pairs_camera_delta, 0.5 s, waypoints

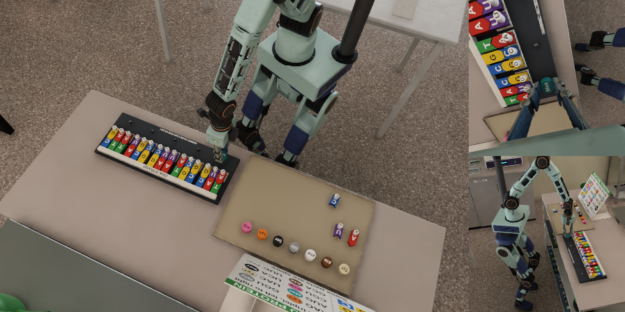R -43 -10 1282, -2 48 87, 41 -79 45, 31. Base. Camera 1188, 2 -49 -87

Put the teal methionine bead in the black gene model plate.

position x=-1 y=+4 z=+8 grip=-9 | base forward=+0 left=+0 turn_left=+0.0
